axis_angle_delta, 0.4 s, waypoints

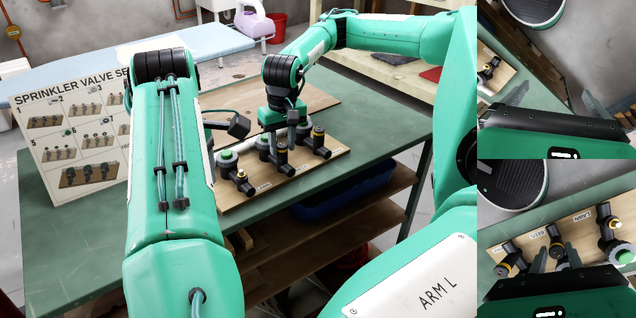R 468 -85 92, 1 1 -100, 74 67 1, 39. L 500 287 240, 0 0 -100, 0 100 0, 110. Base. Camera 243 625 629, 35 -71 -61, -92 -39 -8

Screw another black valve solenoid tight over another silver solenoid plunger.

right position: 0.0 0.0 0.0; rotation: -0.01 0.00 1.00 48.4
left position: 0.0 0.0 0.0; rotation: 0.56 -0.83 -0.05 0.1
base: 0.0 0.0 0.0
